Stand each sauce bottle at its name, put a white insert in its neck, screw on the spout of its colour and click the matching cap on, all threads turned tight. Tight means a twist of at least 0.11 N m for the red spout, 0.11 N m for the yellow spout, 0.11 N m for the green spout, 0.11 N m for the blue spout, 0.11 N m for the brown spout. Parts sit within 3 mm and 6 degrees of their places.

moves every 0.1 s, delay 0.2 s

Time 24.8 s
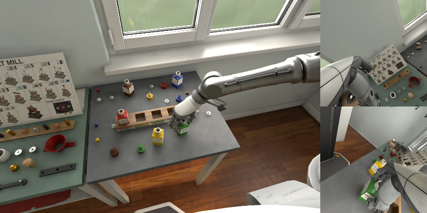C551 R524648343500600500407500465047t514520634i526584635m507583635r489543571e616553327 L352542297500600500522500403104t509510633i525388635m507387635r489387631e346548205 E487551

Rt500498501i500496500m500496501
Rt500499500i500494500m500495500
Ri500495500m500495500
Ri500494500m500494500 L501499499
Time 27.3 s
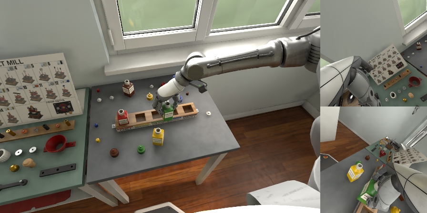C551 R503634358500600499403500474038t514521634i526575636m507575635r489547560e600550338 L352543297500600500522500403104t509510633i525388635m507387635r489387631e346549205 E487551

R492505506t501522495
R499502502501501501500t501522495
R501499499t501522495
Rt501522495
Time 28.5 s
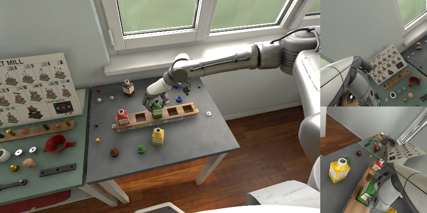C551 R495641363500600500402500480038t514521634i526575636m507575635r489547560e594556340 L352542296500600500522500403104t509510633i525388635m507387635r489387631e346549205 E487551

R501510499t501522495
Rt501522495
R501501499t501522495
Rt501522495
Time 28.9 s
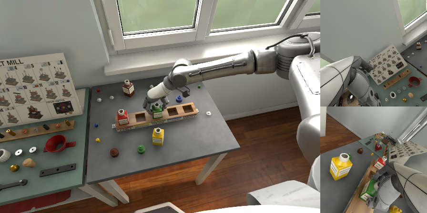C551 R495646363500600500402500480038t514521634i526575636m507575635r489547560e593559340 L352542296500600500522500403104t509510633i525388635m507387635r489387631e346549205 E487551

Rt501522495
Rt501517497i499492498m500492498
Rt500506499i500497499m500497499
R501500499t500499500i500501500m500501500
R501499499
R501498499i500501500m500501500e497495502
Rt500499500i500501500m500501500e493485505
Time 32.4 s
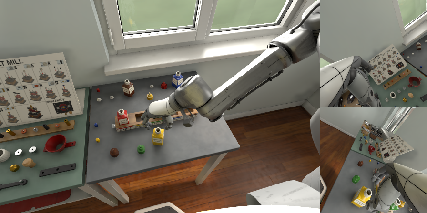C551 R497632332500600500402500519056t513515634i526587636m507587636r489544571e597536339 L352542297500600500522500403104t509510633i525388635m507387635r489387631e346548205 E487551

R501501499
R500510499
R500519499500499500500e495518503
R500525500e497522504
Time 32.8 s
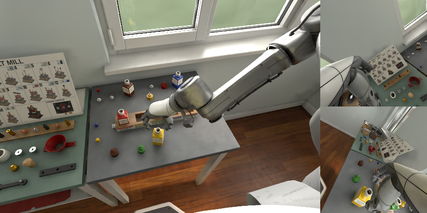C551 R497634332500600500402500519056t513515634i526587636m507587636r489544571e597538340 L352542297500600500522500403104t509510633i525388635m507387635r489387631e346548205 E487551

R500525499e496524503
R501523499e498522501
R501519499t500502500i500498500m500498500e499520500
R501513499e499513500
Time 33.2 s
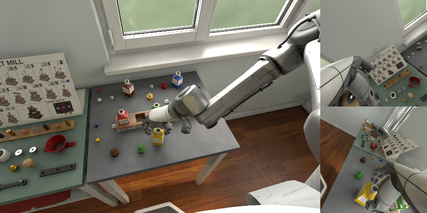C551 R497644332500600500402500519056t513515634i526587636m507587636r489544571e595547340 L352542297500600500522500403104t509510633i525388635m507387635r489387631e346549205 E487551

R501507500t501509499i499495499m500495499r500500499
Rt500502500i500498500m500498500r500500501
R501501499t500507499i500496500m500496499r500500499
Rt500498500i500501500m500501500r500500501
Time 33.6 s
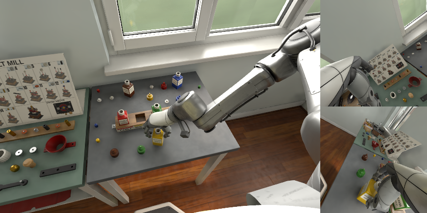C551 R497649332500600500402500519047t514520634i525583635m507583635r489544571e595551340 L352543297500600500522500403104t509510633i525388635m507387635r489387631e346549205 E487551

Rt500502500i500497500m500497500
Rt500498500i500495500m500496500
Ri500495500
Ri500495500m500495500
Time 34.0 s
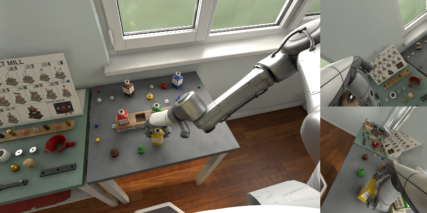C551 R497649332500600500402500519044t514521634i526580635m507580635r489544572e595552340 L352543297500600500522500403104t509510633i525388635m507387635r489387631e346549205 E487551

Ri500501500m500495500
Ri500501500m500499500
Rt501509499i500497499m500498499r500500499
Rt501517498i499491499m500495498r500500497
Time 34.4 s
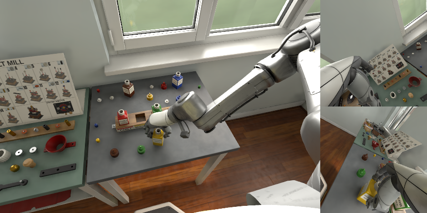C551 R497649332500600500402500519043t513518634i526578635m507577635r489544572e595552340 L352543297500600500522500403104t509510633i525388635m507387635r489387631e346549205 E487551

Rt502523496i499489498m499491497
Rt501521496m499490497r500500497
Rt501521495i499488497m499488496r500500497
Rt501521495r500500497
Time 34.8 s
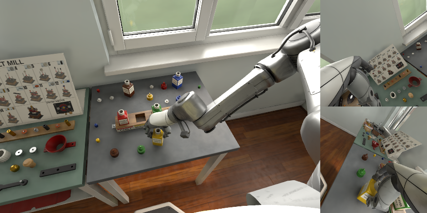C551 R497649332500600500402500519039t514522634i526576635m507577635r489544569e595552340 L352543297500600500522500403104t509510633i525388635m507387635r489387631e346549205 E487551

R501499499t501521495r500500497
Rt501521496m500489497r500501497
Rt501521496r500501497
R500493501500502501500t501521496r500501497
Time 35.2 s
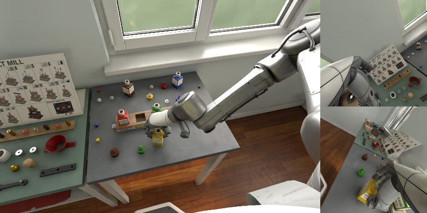C551 R497649332500600500402500519038t514522634i526576635m507576635r489544565e595552340 L352543297500600500522500403104t509510633i525388635m507387635r489387631e346549205 E487551

R499481503500504501500t501522495r500501497
R494475509500512500500t501522495
R486478518500523500500t501522495r500501498
R480485524500531500500t501522495r500501499e482506508
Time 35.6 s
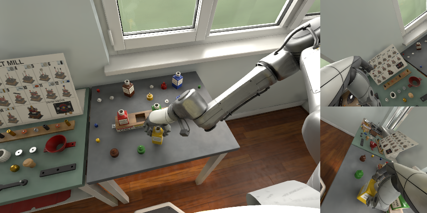C551 R496643334500600500403500526038t514522634i526576635m507576635r489546561e596548340 L352543297500600500522500403104t509510633i525388635m507387635r489387631e346549205 E487551

R479488528501534500500t501522495e475510510
R479488528501535500500t501522495e469510511
R479488527501535500500t501522495e466509511
R479489527501535500500t501522495e460507511
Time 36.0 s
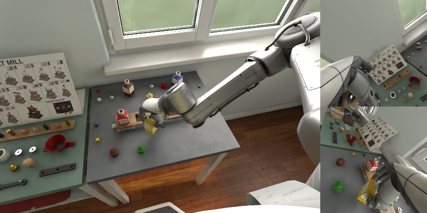C551 R488637344500600500425500566038t514522634i526576635m507576635r489546560e587551343 L352542297500600500522500403104t509510633i525388635m507387635r489387631e346548205 E487551

R479489527501535500500t501522495e456503511
R481493525501532500500t501522495
R484500520501526500500t501522495
R490503513501517500500t501522495
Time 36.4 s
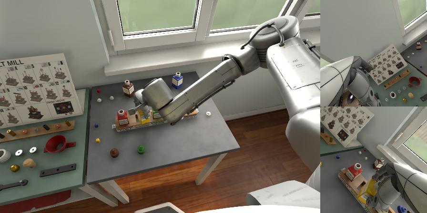C551 R479634355500600499463500593038t514522634i526576635m507576635r489546560e572552348 L352542297500600500522500403104t509510633i525388635m507387635r489387631e346548205 E487551

R496502505501508500500t501522495
Rt501522495
R501499499t501522495
Rt501522495
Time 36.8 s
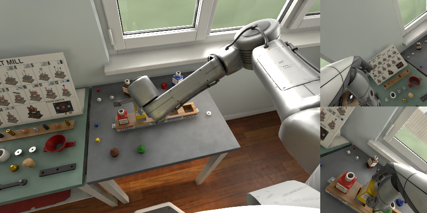C551 R476635359500600500478500598038t514522634i526576635m507576635r489546560e566555348 L353542296500600500522500403104t509510633i525388635m507387635r489387631e346548205 E487551

Rt501522495
R501500500t501522495
R502505500t501522495
R502511500t501522495
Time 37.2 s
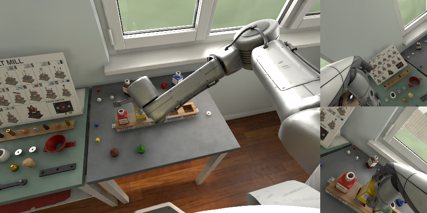C551 R476635359500600500478500598038t514522634i526576635m507576635r489546560e566555348 L352542297500600500522500403104t509510633i525388635m507387635r489387631e346548205 E487551

R502513500t501522495
R501513500t501522495e497508499
R501514499t501522495e496508499
R501514499t501522495e496509499
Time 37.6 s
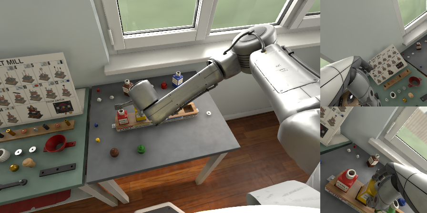C551 R477640359500600500478500598038t514522634i526576635m507576635r489546560e566559348 L352542297500600500522500403104t509510633i525388635m507387635r489387631e346548205 E487551

R502513499t501522495
R501509499t501522495
R501505499t501522495
Rt501522495
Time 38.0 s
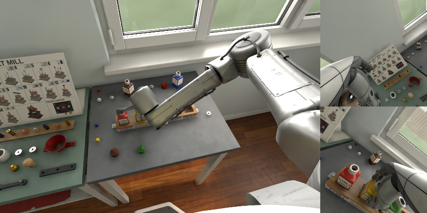C551 R477646359500600500478500598038t514522634i526576635m507576635r489546560e565563347 L352542297500600500522500403104t509510633i525388635m507387635r489387631e346548205 E487551

Rt500522495
Rt500522495
Rt500517497i499492499m500492498
Rt500506499i500497499m500497499
R502500499t500499500i500501500m500501500
R502499499
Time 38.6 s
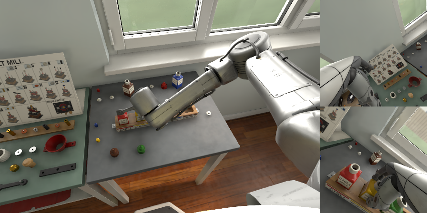C551 R477646359500600500478500598040t514521634i526577635m507577636r489546560e565563347 L352542297500600500522500403104t509510633i525388635m507387635r489387631e346548205 E487551

R501496499
R501484499
R501469500t500498500i500502500m500502500e502478503
R501455500t499495500i500507500m500507500r500499502e502466504
R502447500t499492500i500509500m500510500r500499506
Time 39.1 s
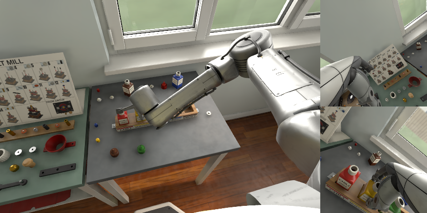C551 R477640359500600500478500598043t513519634i526578635m507578636r489546560e566559348 L352542297500600500522500403104t509510633i525388635m507387635r489387631e346548205 E487551

R504443502499502500500t499496500m500507500r500499506
R507444508499504500500t500499500r500499506e508460499
R516454519500509499500t500502500r500499505
R524466530500514499500m499499500r500498505
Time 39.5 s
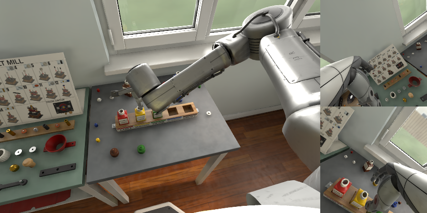C551 R478618361499600500481500598058t512513634i526587635m507587636r489545566e569543348 L352542297500600500522500403104t509510633i525388635m507387635r489387631e346548205 E487551

R530481537500518500500r500499503
R532492540500520500500e512494497
R532499540500520500500e510497498
R532501540501520500500
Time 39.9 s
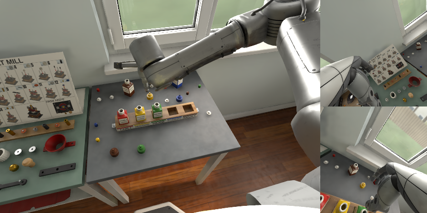C551 R488609375500600500504500600056t513515634i526587635m506587636r489543571e575536347 L352541297500600500522500403104t509510633i525388635m507387635r489387631e346548205 E487551

R532503539501519500500
R532502539501519499500
R532502540500520499500
R532502540500520500500e497502501
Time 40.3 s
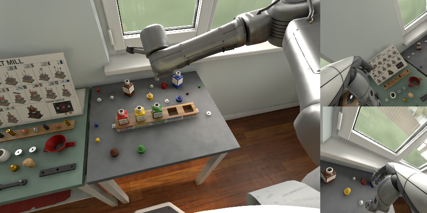C551 R501610391500600500531500595056t513515634i526587635m506586636r489543571e579537346 L352542297500600500522500403104t509510633i525388635m507387635r489387631e346548205 E487551

R532502540501519500500
R532502540501519500500
R532509539501519499500
R530517537501518499500
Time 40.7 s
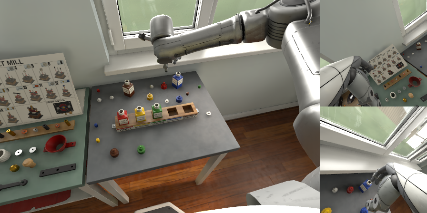C551 R514612408499600499556501583056t513515634i526587635m506586636r489543571e578539346 L352542296500600500522500403104t509510633i525388635m507387635r489387631e346549205 E487551

R524532530501515500500e482522505
R518541522501511500500
R510541511501506499500
R504534503
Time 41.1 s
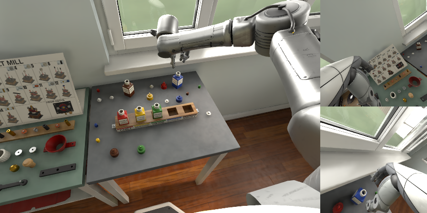C551 R524623421499600499573501569056t513515634i526587635m506586636r489543571e572547348 L352542296500600500522500403104t509510633i525388635m507387635r489387631e346549205 E487551

R501520499
hold
hold
hold
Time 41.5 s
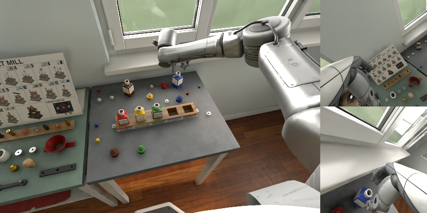C551 R525632422500600499574500567056t513515634i526587635m506586636r489543571e570553348 L352542296500600500522500403104t509510633i525388635m507387635r489387631e346549205 E487551

R501510500
R501521500501501501500
R501527500
R501526499e490516500
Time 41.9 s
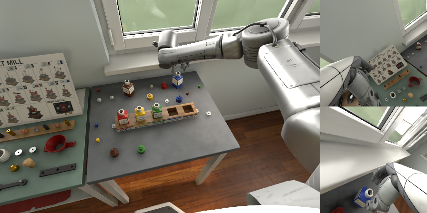C551 R525636423500600500574500567056t513515634i526587635m506586636r489543571e569556348 L352542296500600500522500403104t509510633i525388635m507387635r489387631e346549205 E487551

R501523499
R501519499t500502500i500498500m500498500
R501512499i499499500
R501507499t501509499i499495500m500495499r500500499
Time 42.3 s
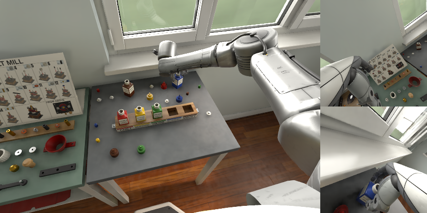C551 R525646423500600500575500567055t513515634i526587635m506586636r489543571e567562347 L352542296500600500522500403104t509510633i525388635m507387635r489387631e346549205 E487551

Rt500501500i500499500m500499500r500500501
Rt500508499i500495500m500496499r500500499
Rt500498500i501500500m500501500r500500501
Rt500502500i500497500m500497500
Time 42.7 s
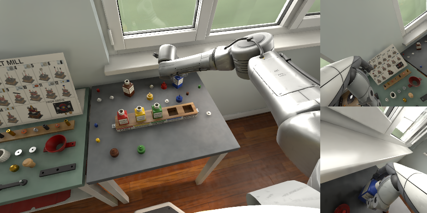C551 R525648423500600500574500567044t514522634i526582635m506582635r489543571e566563347 L352542296500600500522500403104t509510633i525388635m507387635r489387631e346549205 E487551

Rt500498500i500495500m500496500
hold
Ri500495500m500495500
Ri500501500m500495500
Ri500501500
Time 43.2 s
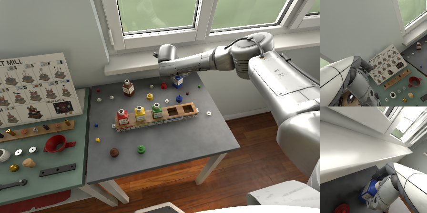C551 R525648423500600501574500567043t513519634i526578636m506578635r489543572e566563347 L352542296500600500522500403104t509510633i525388635m507387635r489387631e346548205 E487551

Rt501508499i499496499m500498499r500500499
Rt501517498i499491499m500495498r500500497
Rt502524496i499488498m500492497
Rt502522496m500491497r500500497
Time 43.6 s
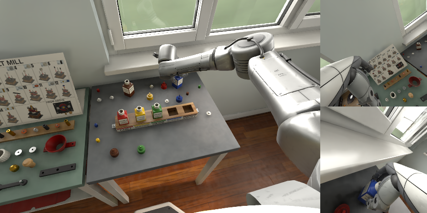C551 R525648423500600500574500567040t514520634i525576635m506577635r489543570e566563347 L352542296500600500522500403104t509510633i525388635m507387635r489387631e346549205 E487551

Rt502522495i499487497m500488496r500500497
Rt501522495r500500497
Rt501522495r500500497
Rt501522495r500501497
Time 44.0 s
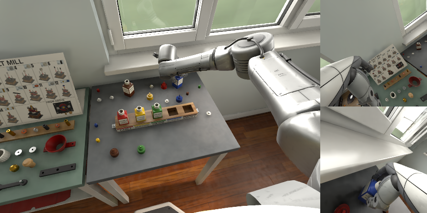C551 R525648423500600501574500567038t514522634i526576636m507576635r489543566e566563347 L352542296500600500522500403104t509510633i525388635m507387635r489387631e346548205 E487551

Rt502522495r500501497
R500492498500499500500t502522495r500501497
R500479495500497500500t502522495r500501497
R499470486500493500500t502522495
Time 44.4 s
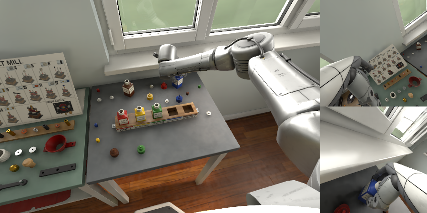C551 R525648422500600500574500567038t514522634i526576636m507576635r489545563e567563347 L352542296500600500522500403104t509510633i525388635m507387635r489387631e346548205 E487551

R497470473500486500500t502522495r500501499e530474497
R495477462500480500500t502522495r500502499e534477495
R494485458499477500500t502522495m499489497e533482493
R494491457499476500500t502522495e529488493
